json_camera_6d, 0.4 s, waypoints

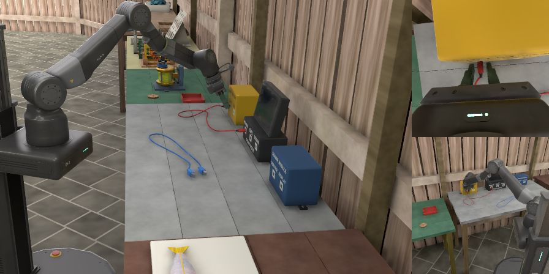R 88 -141 2093, 40 82 40, 15 37 -92, 28. Base. Camera 679, 3 -93 -36
{"arm": {"position": [0.088, -0.141, 2.093], "rotation": [0.902, -0.430, -0.026, 0.149, 0.368, -0.918], "gripper": 0.028}, "base": [0.000, 0.000, 0.000]}

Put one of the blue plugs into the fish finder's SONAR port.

{"arm": {"position": [0.051, -0.145, 2.000], "rotation": [0.911, -0.372, -0.176, -0.032, 0.362, -0.932], "gripper": 0.028}, "base": [0.000, 0.000, 0.000]}
